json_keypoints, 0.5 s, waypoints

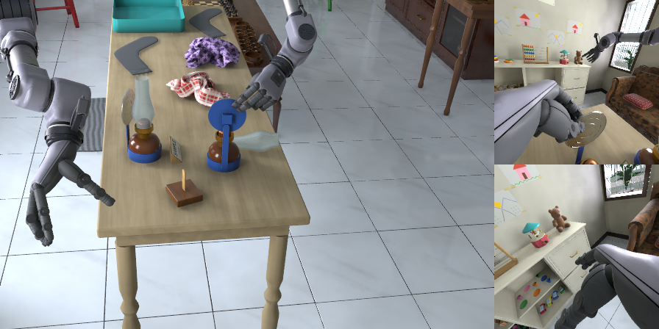R 521 -189 266, 70 36 -62, 32 -93 -17, 96, tips 15 -12 123, 26 105 124, 5 106 125, -16 106 122, -40 102 103. L 111 280 206, -19 -68 -70, -90 41 -15, 0, tips 15 -38 124, 21 -52 125, 5 -50 125, -12 -42 57, -28 -40 51. Base. Camera 1334 -275 889, -76 37 -54, 40 91 6
{"right": {"points": [437.1, -231.3, 340.6, 502.4, -134.5, 276.4, 539.7, -242.5, 256.4], "thumb": [15.0, -12.0, 123.1], "index": [25.9, 105.4, 124.4], "middle": [5.0, 106.3, 125.3], "ring": [-16.1, 106.2, 121.7], "little": [-39.7, 102.0, 103.2]}, "left": {"points": [134.5, 362.1, 290.3, 102.4, 284.2, 204.2, 120.4, 276.1, 207.2], "thumb": [15.1, -38.3, 123.6], "index": [20.9, -52.3, 124.9], "middle": [5.0, -49.9, 124.8], "ring": [-11.7, -42.0, 56.9], "little": [-27.7, -40.1, 51.4]}, "base": [0.0, 0.0, 0.000]}

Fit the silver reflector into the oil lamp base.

{"right": {"points": [436.6, -231.4, 340.0, 501.9, -134.7, 275.7, 539.3, -242.6, 255.7]}, "left": {"points": [135.9, 361.6, 280.0, 104.2, 283.4, 194.2, 122.2, 275.3, 197.2], "thumb": [16.2, -44.1, 121.8], "index": [20.9, -49.3, 123.8], "middle": [5.0, -47.0, 123.4], "ring": [-11.5, -41.3, 57.4], "little": [-27.5, -40.2, 51.4]}, "base": [0.7, -0.3, 0.000]}
